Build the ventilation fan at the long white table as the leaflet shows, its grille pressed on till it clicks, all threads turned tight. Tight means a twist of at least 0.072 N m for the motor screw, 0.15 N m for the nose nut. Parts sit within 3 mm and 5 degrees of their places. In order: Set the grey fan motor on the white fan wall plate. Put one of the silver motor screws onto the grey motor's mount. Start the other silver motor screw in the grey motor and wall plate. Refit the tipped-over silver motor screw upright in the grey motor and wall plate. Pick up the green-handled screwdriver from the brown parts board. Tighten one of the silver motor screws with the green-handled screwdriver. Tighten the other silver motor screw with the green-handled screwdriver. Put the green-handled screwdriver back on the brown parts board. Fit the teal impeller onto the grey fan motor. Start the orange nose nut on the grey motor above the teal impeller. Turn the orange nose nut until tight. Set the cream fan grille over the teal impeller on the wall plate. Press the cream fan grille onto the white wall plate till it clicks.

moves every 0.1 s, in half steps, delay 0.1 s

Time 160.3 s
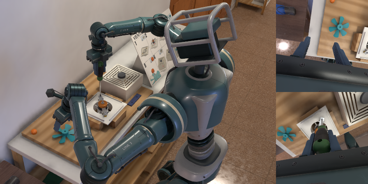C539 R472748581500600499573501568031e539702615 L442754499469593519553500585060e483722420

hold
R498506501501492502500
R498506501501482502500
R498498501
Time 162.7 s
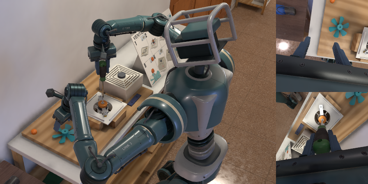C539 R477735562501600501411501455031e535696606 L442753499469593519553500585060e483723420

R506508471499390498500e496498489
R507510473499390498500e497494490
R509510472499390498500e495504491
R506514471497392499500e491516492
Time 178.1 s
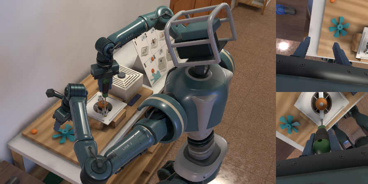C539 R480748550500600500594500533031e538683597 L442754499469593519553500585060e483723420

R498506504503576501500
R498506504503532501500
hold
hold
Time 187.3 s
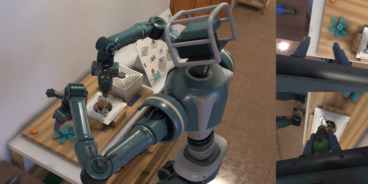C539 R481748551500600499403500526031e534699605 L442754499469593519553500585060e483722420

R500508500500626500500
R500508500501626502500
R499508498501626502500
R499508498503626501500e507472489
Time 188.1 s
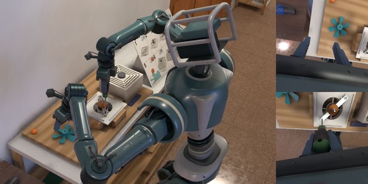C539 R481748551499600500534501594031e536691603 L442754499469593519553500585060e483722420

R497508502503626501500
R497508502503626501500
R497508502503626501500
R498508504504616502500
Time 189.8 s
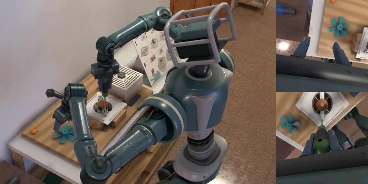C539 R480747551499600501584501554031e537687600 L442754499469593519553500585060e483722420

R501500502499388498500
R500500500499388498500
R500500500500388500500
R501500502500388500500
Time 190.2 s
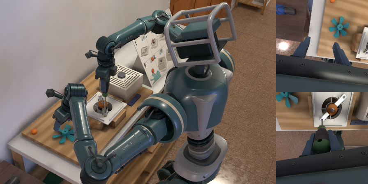C539 R481747551499600500520501598031e536692603 L442754499469593519553500585060e483722420

R501500502500390500500
R501500502499390498500
R500500500499390498500
R498500501499390498500
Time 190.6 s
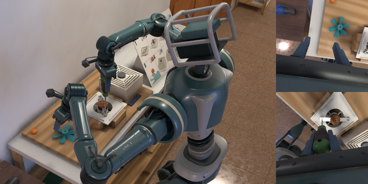C539 R481747551499600499443500582031e534697605 L442754499469593519553500585060e483722420

R498502501500388500500
R498504501500394500500
R500508500500432500500
R500512500500482500500
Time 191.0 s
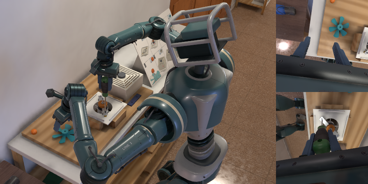C539 R480748552500600499402500518031e533701605 L442754499469593519553500585060e483722420

R500510500500540500500e503492501
R500508500500586500500e506480499
R500508500500608500500e506482499
R502508499501612502500
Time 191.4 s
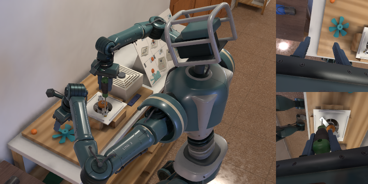C539 R481748552500600498407501536031e534700605 L442754499469593519553500585060e483722420

R502508499503612501500
R499508498501614502500
R497508499500614500500
R497508499501612502500
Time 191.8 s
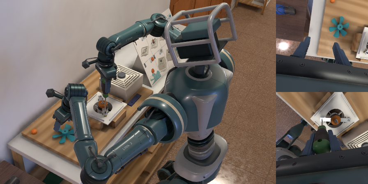C539 R481748551499600499470501595031e535695604 L442754499469593519553500585060e483723420

R497508499501612502500
R497508499501614502500
R497508499501614502500
R497508499503614501500e506472483
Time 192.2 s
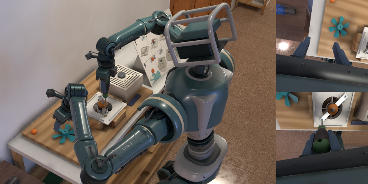C539 R481748551499600499538501593031e536692603 L442754499469593519553500585060e483723420

R496508500503614501500e508470482
R497506502503614501500
R497506502503612501500
R497506502504614502500
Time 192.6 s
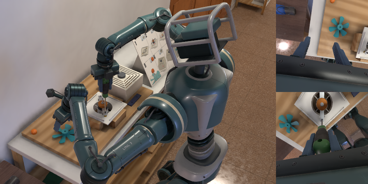C539 R480748551500600500593500538031e537687600 L442754499469593519553500585060e483722420

R498506504504614502500
R498506504504608502500
R498506504503572501500
R498506504503532501500
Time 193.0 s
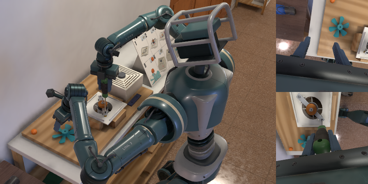C539 R480748551500600500593500463031e538682596 L442754499469593519553500585060e483722420

hold
hold
R499506503503494501500
R499504503503484501500
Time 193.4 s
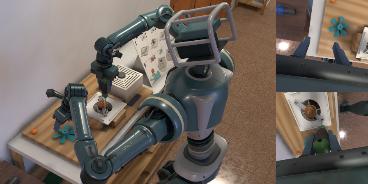C539 R480748551501600500588499452031e539681595 L442754499469593519553500585060e483722420

R499498503503486501500
R499490503
R499482503
R498480504501496502500
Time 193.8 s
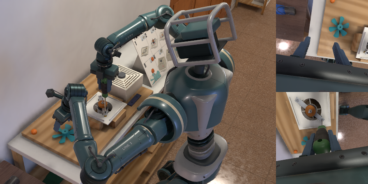C539 R480748551501600501591500459031e539682596 L442754499469593519553500585060e483722420

R492486509495480503500
R483490519490460506500
R483492522485438514500
R482494517482422517500
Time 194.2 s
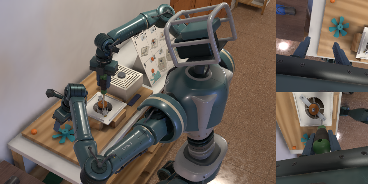C539 R478745553498600498596501473031e539682599 L442754499469593519553500585060e483722420

R485494514484414523500
R485494514486412527500
R484494516488412530500
R483494515489414532500
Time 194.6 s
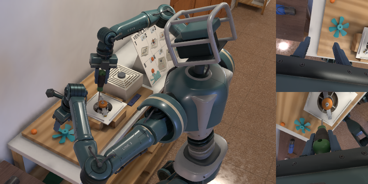C539 R474743557487597480591520537031e543691614 L442754499469593519553500585060e483722420

R483494515492416537500
R485494514494416541500 L500500504502502499500
R485494514496418544500 L506494526502510499500
R485494514498420548500 L511488551503522498500
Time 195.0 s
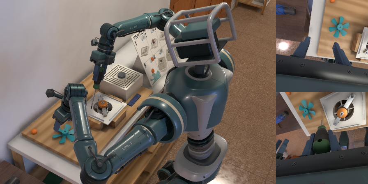C539 R471741560478590464545543578031e545701623 L442754500469593520554499584060e482723421

R484494516501422553500 L516484572510544497500
R484492516502424555500 L519482581514562496496
R484492516504426558500 L522480585520570498500
R484494516506428561500 L522480585524572502500
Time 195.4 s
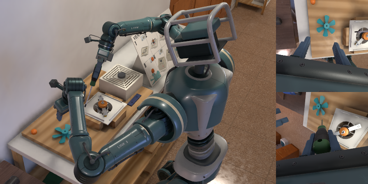C539 R468740563470582451488548587031e548709628 L445751513479592533575494566056e476725426

R484496516508430565500 L522480585527572507500
R484496516509434567500 L522478582529570511500
R484496516510440566500 L521476580533568513500
R485498518512446565500 L522476582537566516500e476518539
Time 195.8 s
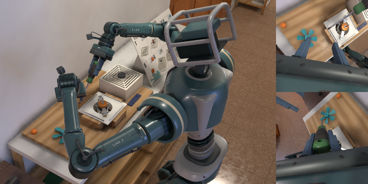C539 R465739566463569438431525568031e550721632 L449746530499583555598489519056e471729433

R487506517511458554500 L521474580539562519500e478520538
R487512514507470540500 L521474580542558520500
R493510508503486521500 L521476583538548517500
L521480583530536515500
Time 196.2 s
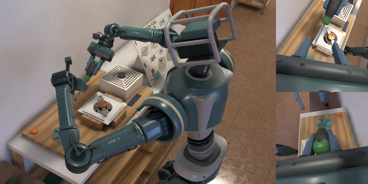C539 R462740570459558430411489544031e552730633 L454741547519567572596503472056e466733442

L520502574518520511500
R500500500500498500500 L519526561507508505500
L517534548
L512530537
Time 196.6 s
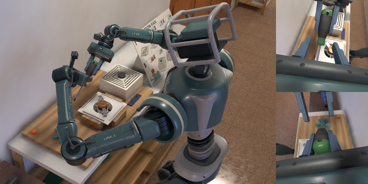C539 R461740571458557429410486542031e552731633 L458742563528558577589515457056e461739454

L508518521500498500500
L504506507500498500493
hold
L499500498500500500493
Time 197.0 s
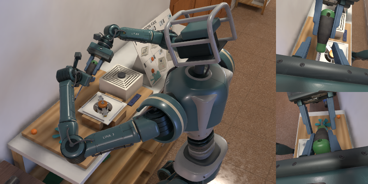C539 R461740571459557429410486541031e552731633 L460746568527558577589515457051e461741457

hold
L500500500500500500493
hold
L500500500500500500493
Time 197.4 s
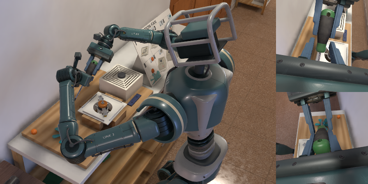C539 R461740570459557429410486541031e552731633 L460746568527558577589515457037e461741457

hold
L500500500500500500493
hold
hold
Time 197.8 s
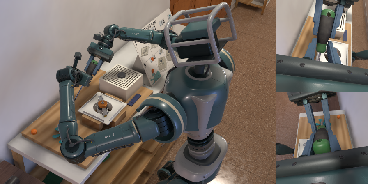C539 R461740570459557429410486541031e552731633 L460746568527558577589515457027e461741457

hold
R500500500500500500521 L500500500500500500493
L500500500500500500504
hold
hold
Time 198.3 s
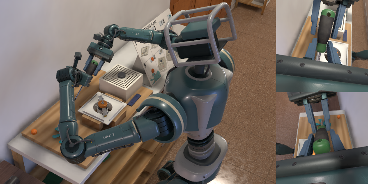C539 R461740570459557429410486541046e552731633 L460746568527558577589515457027e461741457

hold
hold
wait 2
R510486517 L490520515497500502500
R520472535 L476546530493498504500
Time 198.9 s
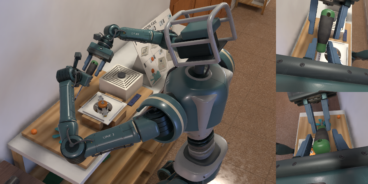C539 R462740571459557429410486541052e553731633 L459747569527558577589515457027e461741458

R526464545 L464570546483496507500
R530470543501502497500 L457584553477494511500
R547492549503512489500 L454590557472492516500
R570514556506524478500 L453594555469492518500
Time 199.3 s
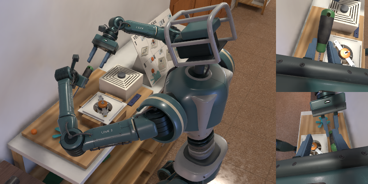C539 R467734579458558430410487542052e557729637 L452761578522569569589515457027e459743467

R583530563508540465500 L454592557469492518500
R584534565510552457500e585460539 L453592555470492515500
R585534566512560454500 L451592554471492517500
R585532566513564458500 L452588553472494516500
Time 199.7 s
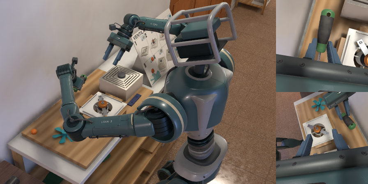C539 R486741594456575451431506572052e578722647 L441783591508586550590516459027e459743491

R586532568513570462500 L461576548478496513500
R586530568513572467500 L469562539486496508500
R585528566513572471500 L481544523
R587528565515572478500 L491532508
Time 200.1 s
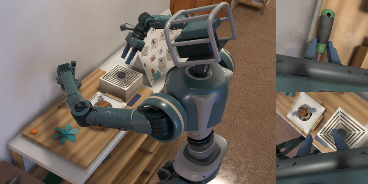C539 R502747607458588477471511595052e590717649 L435796598502591540589517458027e463743505

R587528565515572482500 L498516501
R583526563514566487500
R568522553509544492500
R550516538505522497500
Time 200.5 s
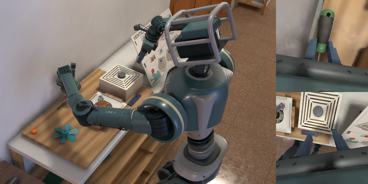C539 R519753620464593505520502598052e604716649 L435799599501591541589517459027e465744508

R527510519502508499500
hold
hold
hold
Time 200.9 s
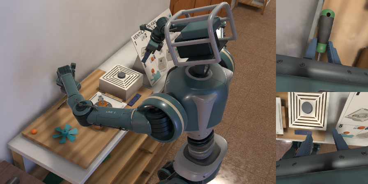C539 R524754624464593509525500597052e612717649 L435799599501591541589517459027e464744507

hold
hold
L499504498500500500515
hold
L500502500
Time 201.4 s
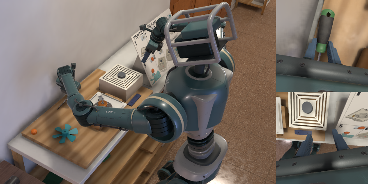C539 R524754624465593509525500597052e611717649 L435799599501591541589517459032e464744507

hold
hold
hold
L500470500
L500446493499498498500
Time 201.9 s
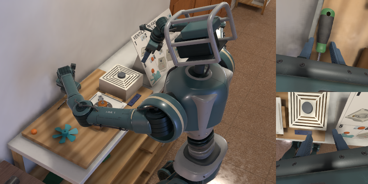C539 R524754624465593509525500597052e611717649 L435799599501591541589517459042e464745507

L500448461496486498500
L502474425495470496503
L501486402495448491500
L502488397494432490500
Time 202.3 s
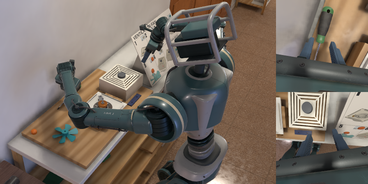C539 R524754624465593509525501597052e611717649 L435790591498592539594516468042e460741498

L502488397496424489500
L501488398497422490500
L500486396499420491500
L500486396503420494500
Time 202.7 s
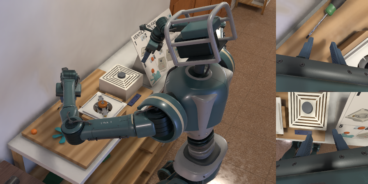C539 R524754624465593509525501597052e611717649 L435787567483593532596508526045e458740473

L500486396506422494500
L500486396507424496500
L502486400509428499500
L501488407509438499500
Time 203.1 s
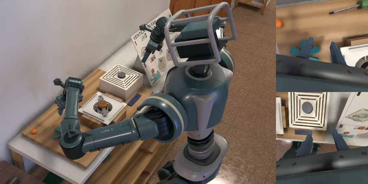C539 R524754624465593509525501597052e611717649 L435784548472593525573504569045e460739460

L502490427506460499500
L499492447503480501500
L502496471
hold
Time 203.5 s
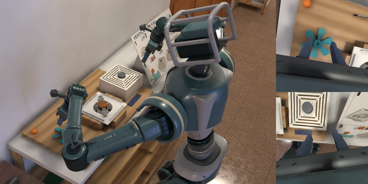C539 R524754624465593509525501597052e611717649 L436782531464591519547500588045e465737446

hold
hold
hold
L502524499
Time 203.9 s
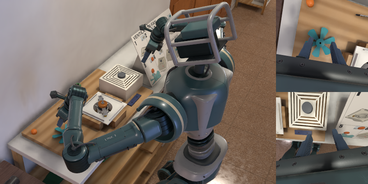C539 R524754624465593509525500597052e611717649 L436782531464591519547500588045e465737446

L505548497
L505560497
L503556498
L503546501
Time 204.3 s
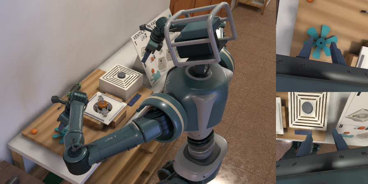C539 R524754624465593509525500597052e611717649 L437791530464591519547500588045e466740445

L501532502
L500516500
hold
hold
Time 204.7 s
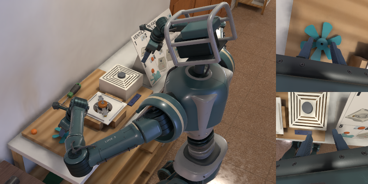C539 R524754624465593509525500597052e611717649 L437797530464591519548500588045e466742445

L500500500500500500496
hold
L500500500500500500496
hold
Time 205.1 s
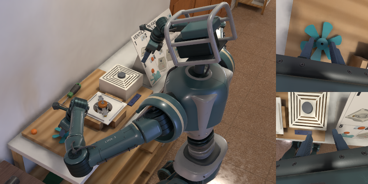C539 R524754624465593509525500597052e611717649 L437797530464591519548500588041e466742445

L500500500500500500496
hold
L500500500500500500496
hold
